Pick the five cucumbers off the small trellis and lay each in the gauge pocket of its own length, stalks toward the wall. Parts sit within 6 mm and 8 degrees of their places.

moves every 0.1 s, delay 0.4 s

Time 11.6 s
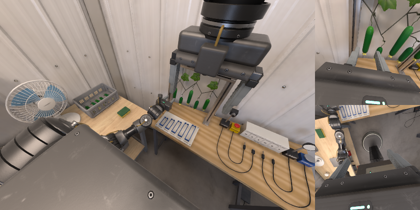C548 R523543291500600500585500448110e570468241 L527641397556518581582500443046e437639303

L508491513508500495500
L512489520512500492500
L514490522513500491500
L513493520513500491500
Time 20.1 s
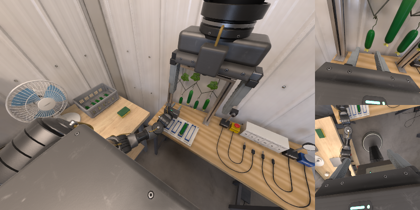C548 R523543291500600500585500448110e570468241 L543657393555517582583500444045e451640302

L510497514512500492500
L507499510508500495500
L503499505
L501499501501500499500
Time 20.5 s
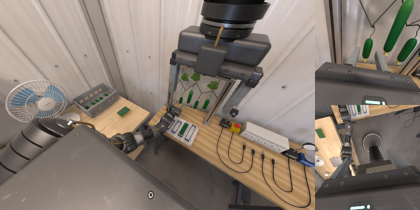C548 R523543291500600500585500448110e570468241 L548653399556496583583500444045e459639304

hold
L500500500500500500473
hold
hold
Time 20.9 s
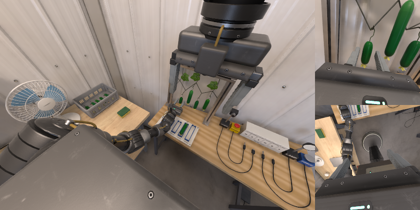C548 R523543291500600500585500448110e570468241 L550653403555485582583500444045e469636307

hold
hold
hold
hold
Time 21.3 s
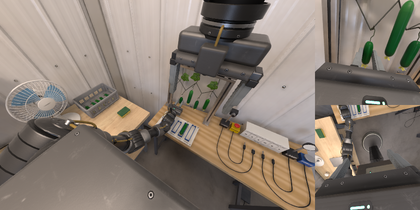C548 R523543291500600500585500448110e570468241 L550653403555484582583500444026e469635307

hold
L499496499
L499493498
L497492496
L495493492500500501500
L491494487496500503500
L488495484492500505500
L487499483488500508500
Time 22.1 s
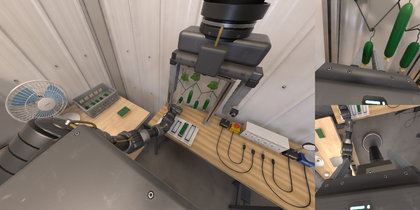C548 R523543291500600500585500448110e570468241 L550652402555485582583500444026e468636307

L488501484486500510500e470504497
L488504485485500510500e474501499
L486505486484500510500e478500500
L485508487484501511500
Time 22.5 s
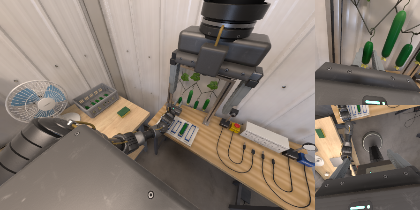C548 R523543291500600500585500448110e570468241 L547649398555491583583500444026e459639304

L484509488484501511500
L484511488484500511500
L483511489484500511500
L483513490484500511500
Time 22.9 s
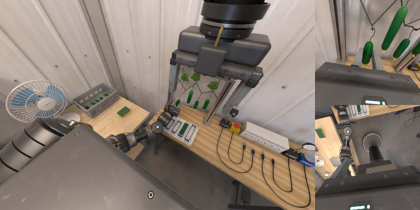C548 R523543291500600500585500448110e570468241 L541651391555517582583500444026e448640303

L483515490484500511500
L483516491484500511500
L483516492484500511500
L483517492484500511500
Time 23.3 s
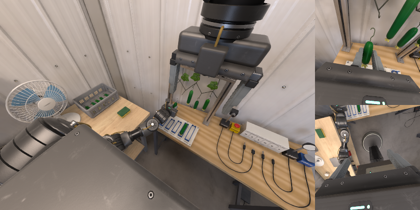C548 R523543291500600500585500448110e570468241 L535655386551543575583500444026e442639304

L484519492484500511500
L485520493484500511500
L487520494484500511500
L488521495484500511500
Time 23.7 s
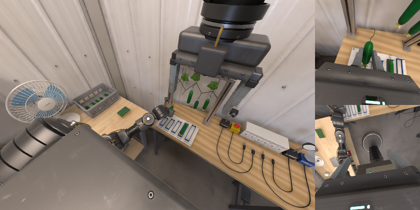C548 R523543291500600500585500448110e570468241 L527661383542565563583500444026e441639304

L490523495483500511500
L491523496483500511500
L493522496484500511500
L495521497485500511500
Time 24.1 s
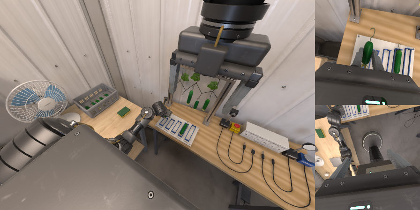C548 R523543291500600500585500448110e570468241 L521669380531583546583501444026e454641300

L497519498486500509500
L498512499491500506500
hold
L500500500
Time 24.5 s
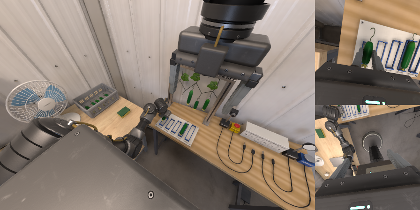C548 R523543291500600500585500448110e570468241 L517678378517595525582500443026e467638303

hold
hold
L500507500
L500513500
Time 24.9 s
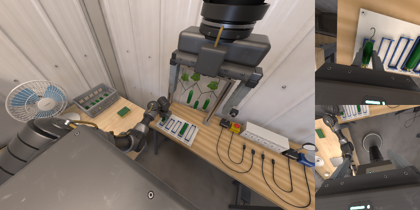C548 R523543291500600500585500448110e570468241 L516684377508599512582500443026e471634308

L499514499
L499510498
L499507498
L499507498500500500511
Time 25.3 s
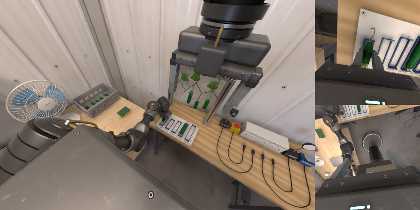C548 R523543291500600500585500448110e570468241 L516685378509599513583500443026e470634309

hold
hold
hold
hold
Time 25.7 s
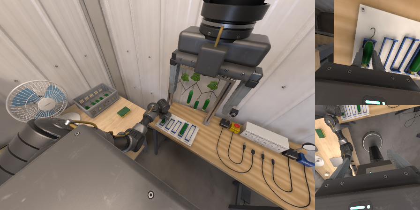C548 R523543291500600500585500448110e570468241 L516689377509599513582500443026e468635309

hold
L500500500
hold
hold
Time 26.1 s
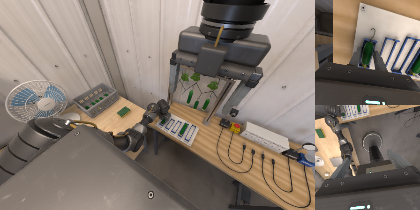C548 R523543291500600500585500448110e570468241 L516690377509599513582500443037e467635308

hold
L500491500506500496500
L501481500513500492500
L502475500516500489500
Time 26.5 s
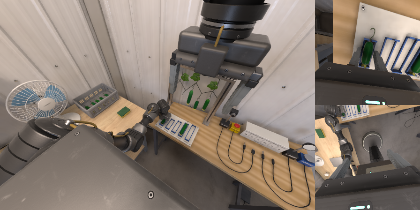C548 R523543291500600500585500448110e570468241 L516690377509599513582500443037e467635309

L505471500516500488508e475511483
L509468500516500488500
L512466501516500489500
L518464501516500489500
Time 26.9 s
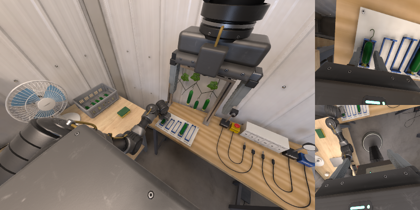C548 R523543291500600500585500448110e570468241 L516687377514597521582501443037e464638305

L522462500517500489500
L527460500517500488500
L529460500516501488500
L533460502516501488500
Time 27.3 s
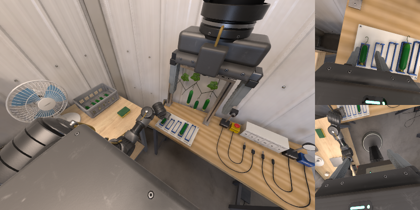C548 R523543291500600500585500448110e570468241 L519674378528586542583500444045e454641300

L535462502516500489500
L536462504516500489500
L536465505516500489500
L535468506517500489500
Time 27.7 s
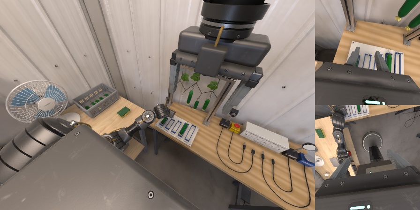C548 R523543291500600500585500448110e570468241 L529658378541569560583500444045e442638307

L532472507517499489500
L526478510516499489500
L520484511514500490500
L511491507510500493500
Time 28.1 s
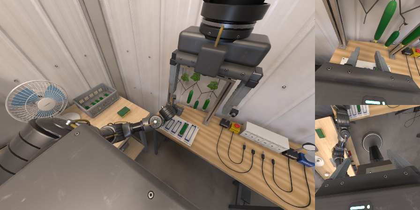C548 R523543291500600500585500448110e570468241 L544642379550547573582500443045e445632317

hold
L500500500
hold
hold
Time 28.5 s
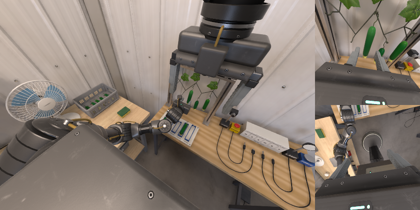C548 R523543291500600500585500448110e570468241 L555633383555522581583500444045e454632318

L505494507506500496500
L510489515513501491500
L513490518516501489500
L512493518516500489500
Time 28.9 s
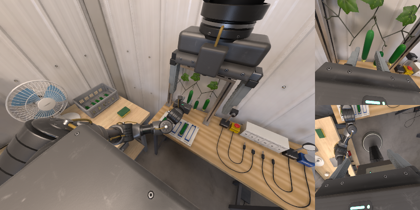C548 R523543291500600500585500448110e570468241 L556632384555517582583500444045e455632317

L511496516515500490500
L509498513512500492500
L505498508507500495500
hold
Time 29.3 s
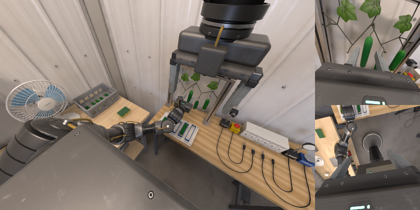C548 R523543291500600500585500448110e570468241 L559629389557500582582500443045e459632318

hold
L499500499500500500472
hold
hold
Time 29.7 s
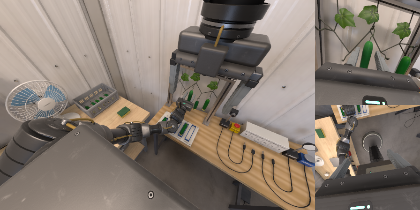C548 R523543291500600500585500448110e570468241 L563628394555480581582500443045e467630317

L501500500
hold
hold
L500500500
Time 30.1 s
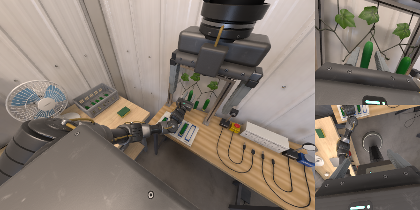C548 R523543291500600500585500448110e570468241 L563628394555479581582500443044e468631317

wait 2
L500497500
L499493499
L497491496
L494492492499500500500
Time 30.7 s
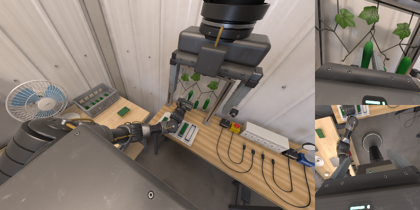C548 R523543291500600500585500448110e570468241 L563628394555479581583500444026e468630317

L491494487496500502500
L489496483492500505500e479503502
L490500482488500508500e479501503
L492504483486500510500
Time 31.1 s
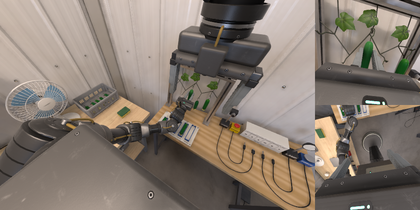C548 R523543291500600500585500448110e570468241 L562625393555480581583500443026e466631317

L496508483485500511500
L498512483485500511500
L501517483484500511500
L504520483484500511500
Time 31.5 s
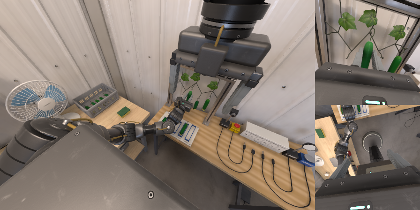C548 R523543291500600500585500448110e570468241 L558625387556495582583499444026e459632317

L506523482484500511500
L508525481484500511500
L509528481484500511500
L510530482484500511500e518500494
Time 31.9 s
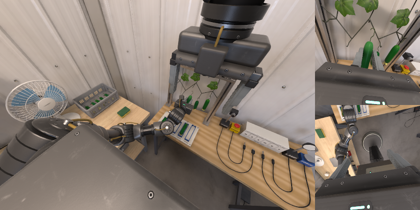C548 R523543291500600500585500448110e570468241 L557630380555522581583500444026e457633316

L511532482484500511500e520501492
L511533483484500511500e523502488
L512534484484500511500e526502483
L512535485484500511500e528501482
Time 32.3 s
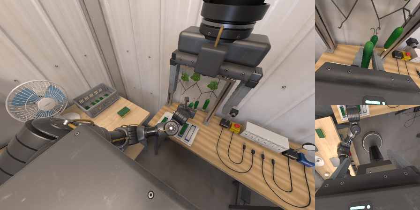C548 R523543291500600500585500448110e570468241 L561641372550547573583500443026e463633314

L512535485484500510500
L511535486484500510500
L510534488484500511500
L509532490484500511500
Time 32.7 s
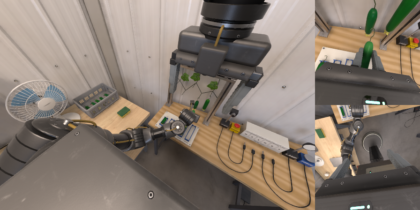C548 R523543291500600500585500448110e570468241 L566657365539571558583500444026e475634307

L508531491484500511500
L506529493485500510500
L504527495485500510500
L502523496486500509500
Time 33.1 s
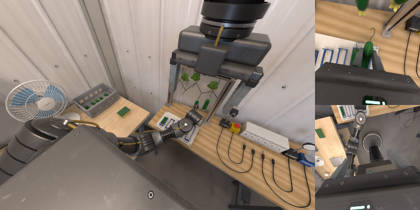C548 R523543291500600500585500448110e570468241 L570669360529586542583500444026e484632302

L501513497491500506500
L500504499
hold
hold
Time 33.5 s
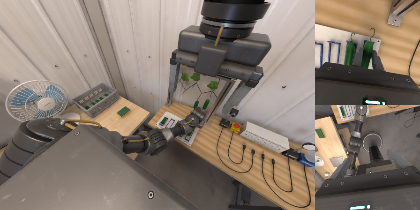C548 R523543291500600500585500448110e570468241 L572682358515596522583500444026e498625302

hold
hold
L500507501e498499504
L500513501e498498506
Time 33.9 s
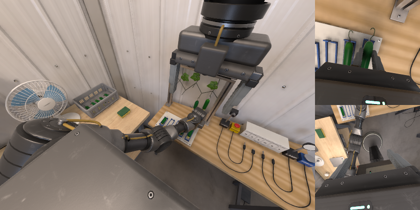C548 R523543291500600500585500448110e570468241 L572684357512598517583500444026e503620304

L499514499
L499510498
L499507498
L498506499500500500511
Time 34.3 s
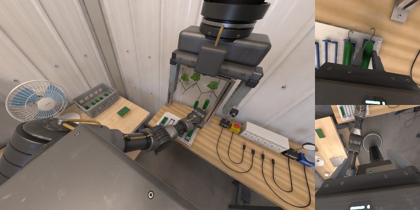C548 R523543291500600500585500448110e570468241 L572686357512598517583500444026e503620304

hold
L500501500
hold
hold
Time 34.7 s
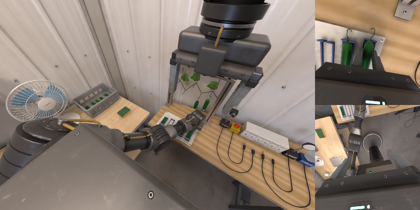C548 R523543291500600500585500448110e570468241 L572690357512598517583500444026e502620305

hold
L500492501506500496500
L500484501512500492500
L499480500515500490500
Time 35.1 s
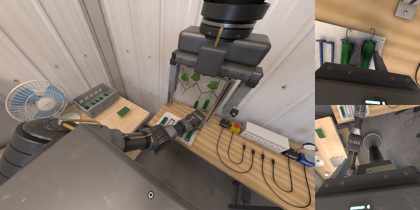C548 R523543291500600500585500448110e570468241 L572690357512598517583500444037e502620305

L498477501516500490508
L498476503516500489500
L498476504516501489500
L497476506515501489500
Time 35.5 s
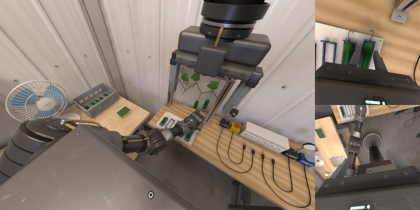C548 R523543291500600500585500448110e570468241 L572686357519594527583500444037e497625302

L496475507515500489500
L496473509516500489500
L495473510516500490500
L495474512516500490500
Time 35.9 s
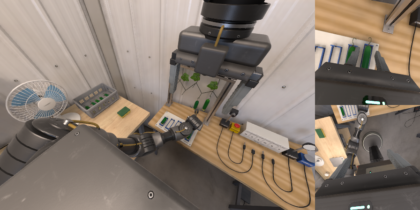C548 R523543291500600500585500448110e570468241 L571676358532582547582500443045e484633301

L495475513515500489500
L496476515515500489500
L496477516515500489500e487498510
L498479517516500489500e491497509
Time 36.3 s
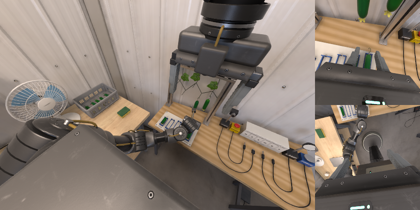C548 R523543291500600500585500448110e570468241 L569665362543565563582500443045e474635306

L500481517516500489500
L502485517516500490500
L504488515514500491500
L504493509509500494500
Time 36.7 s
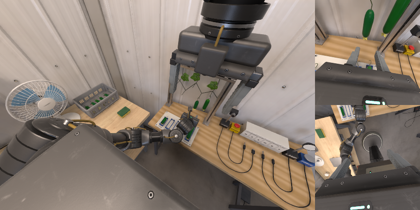C548 R523543291500600500585500448110e570468241 L568655368551543574582500443045e467634310

hold
hold
hold
L505493507507500495500
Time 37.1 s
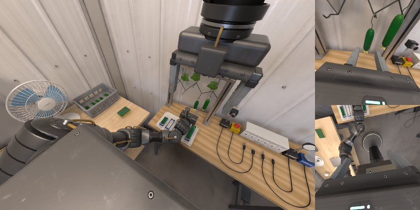C548 R523543291500600500585500448110e570468241 L569650375556519581582500443045e467634311

L510487515513500491500
L513487518516500489500
L512492517516499489500
L511495516515499490500
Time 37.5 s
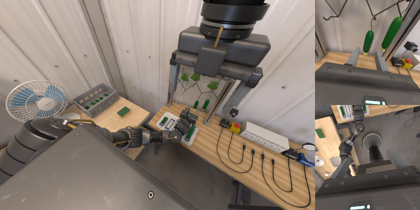C548 R523543291500600500585500448110e570468241 L569649375556517581582500443045e468634311

L509497513512500492500
L505499507507501495500
hold
hold
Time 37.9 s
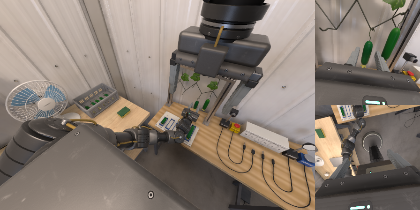C548 R523543291500600500585500448110e570468241 L574645383556490582583500444045e477632310

L500499500500499500473
L500500500
hold
hold
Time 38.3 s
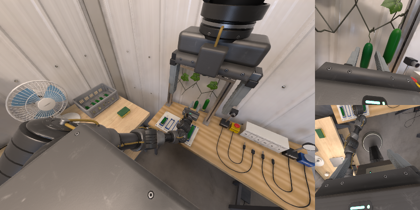C548 R523543291500600500585500448110e570468241 L575644386556479580582500443045e488628307

hold
hold
hold
hold
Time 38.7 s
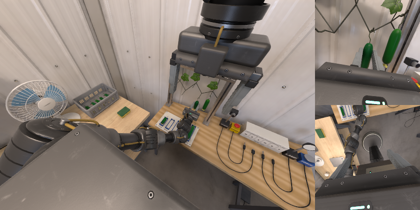C548 R523543291500600500585500448110e570468241 L576644386555479581583500444026e489628307

hold
L500496499
L499493498
L497492496
L494492493499500501500
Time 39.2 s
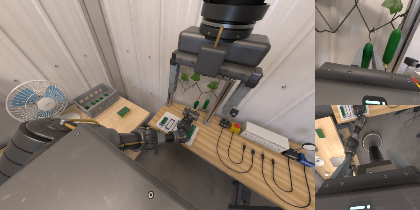C548 R523543291500600500585500448110e570468241 L576644386555479581583500444026e489628307

L491494488496500503500e472507510
L489496484492500505500
L487499483488500508500
L486502485486501510500
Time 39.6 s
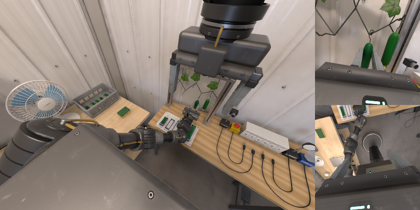C548 R523543291500600500585500448110e570468241 L575642384555479581583500444026e486629308

L485506488485501510500
L483507490485500510500
L481510492484500511500
L479512494484500511500
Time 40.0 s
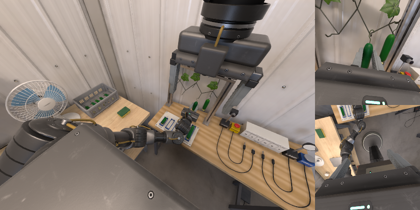C548 R523543291500600500585500448110e570468241 L570641378556495583583500444026e473632311

L478515495485500511500
L477517496485500511500e480498508
L476518497484500511500e479497508
L476519498484500511500
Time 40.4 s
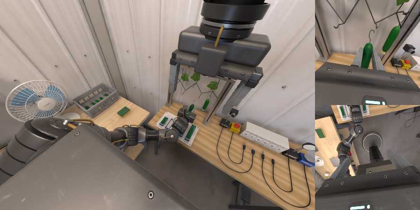C548 R523543291500600500585500448110e570468241 L563644374555522580583500443026e462633314

L476521499484500511500
L476522500484500511500
L476523500484500510500
L476524500484500510500
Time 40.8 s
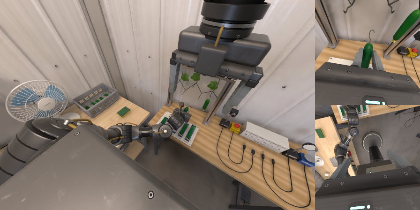C548 R523543291500600500585500448110e570468241 L553651373550547573583500444026e454633316

L477525501484500511500
L479526501484500512500
L482526501485500511500
L484526501485500511500
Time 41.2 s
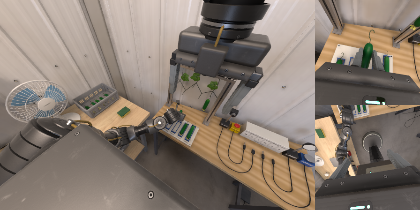C548 R523543291500600500585500448110e570468241 L543661373541569560583500444026e450635312

L486525502484500511500
L489524501484500511500
L493523500485500511500
L496521500486500510500
